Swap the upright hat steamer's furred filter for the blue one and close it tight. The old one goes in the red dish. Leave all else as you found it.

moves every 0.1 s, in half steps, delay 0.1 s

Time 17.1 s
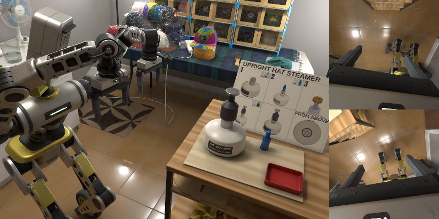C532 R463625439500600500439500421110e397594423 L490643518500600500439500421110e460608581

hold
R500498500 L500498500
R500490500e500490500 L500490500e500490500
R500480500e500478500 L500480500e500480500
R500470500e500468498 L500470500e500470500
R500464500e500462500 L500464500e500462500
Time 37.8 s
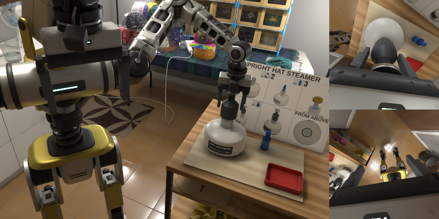C532 R471565351500600500409500459110e405534367 L567637469500600500590500457073e513555507

L500500500502610500500
L500500500500610500500
L502500500500610500500
L500500500500610500500
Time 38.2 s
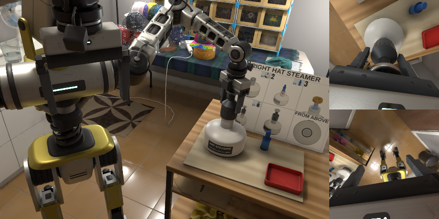C532 R471565351500600500409500459110e405534367 L567637468500600500530500405073e513561511

L500500500500610500500
L500500500500610500500
L500500500502610500500
L500500500500610500500e502526510
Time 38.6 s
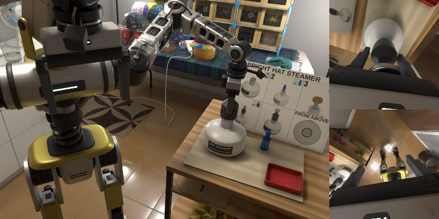C532 R471565351500600500409500459110e405534367 L567637469500600500460500409073e513565513

L500500500500610500500
L500500500500610500500
L500500500502610500500
L500500500502610500500
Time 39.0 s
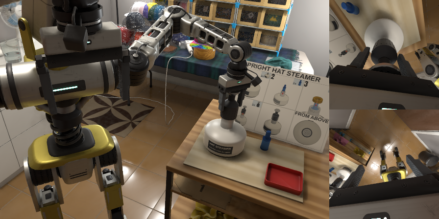C532 R471565351500600500409500459110e405534367 L567637469500600500403500477073e513570515

L500500500500610500500
L500500500500610500500e501522506
L500500500500606500500
L500500500500572500500
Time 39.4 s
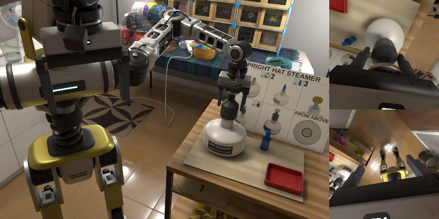C532 R471565351500600500409500459110e405534367 L567637468500600500416500555073e514574516

L500500500500530500500
hold
L500500500500500500460
L500500500500500500460
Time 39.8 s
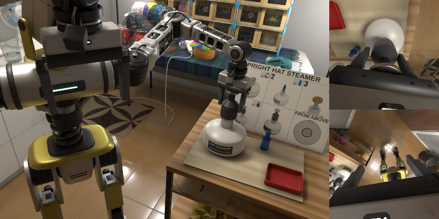C532 R471565351500600500409500459110e405534367 L567637469500600500424500566065e514575516

L500500500500500500460
L502500500500500500490
L502500500500496500490
L500500500500462500490
L500500500500420500500
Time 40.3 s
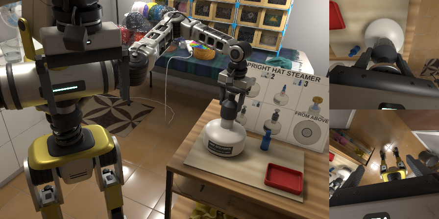C532 R471565351500600500409500459110e405534367 L567637469500600500422500562061e514574516

L500500500500396500500
L502500500500390500500e500490498
L502500500500388500500
L502500500500388500500
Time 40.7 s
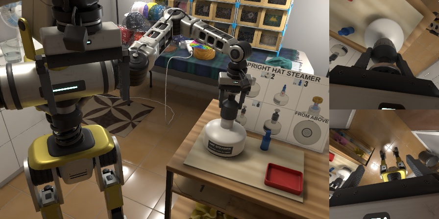C532 R471565351500600500409500459110e405534367 L567637469500600500400500491061e513571515

L502500500500390500500
L502500500500390500500
L502500500500390500500
L502500500500388500500
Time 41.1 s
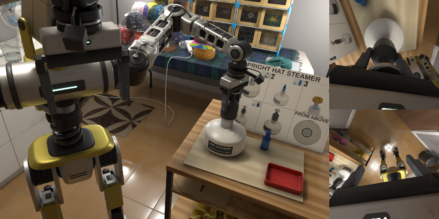C532 R471565351500600500409500459110e405534367 L567637469500600500431500428061e513567514

L502500500500388500500
L502500500500390500500e500482492
L502500500500390500500
L502500500500388500500
